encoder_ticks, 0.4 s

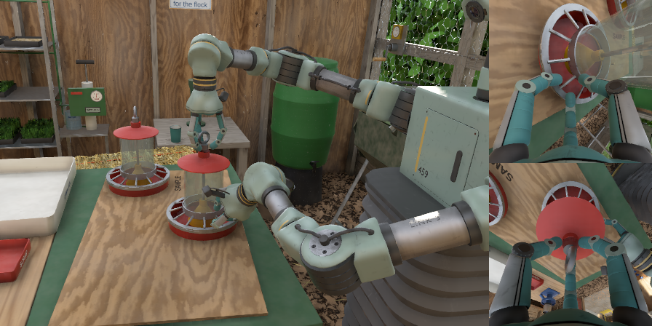R joints 104 49 -92 79 -125 123 59, 553 -359 251, 0 0 -100, -33 94 0, 31, tips 0 -24 146, 20 11 146, -20 12 147. L joints 63 -7 -80 80 -154 65 8, 510 -277 75, 34 -62 -71, 33 -62 71, 30, tips 0 23 147, 20 -12 146, -20 -12 146. Torso joints 407. Base. Camera 618 672 616, -16 -91 -37, -99 15 5
3227,2604,998,2951,621,3447,2721,31,0,-24,146,20,11,146,-20,12,147,2768,1972,1136,2958,292,2783,2135,30,0,23,147,20,-12,146,-20,-12,146,407,0,0,2048

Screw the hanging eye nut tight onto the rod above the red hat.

3281,2597,902,2946,706,3381,2022,32,0,-24,146,21,12,146,-21,12,147,2758,1971,1134,2950,287,2772,2134,30,0,23,147,20,-12,146,-20,-12,146,407,0,0,2048
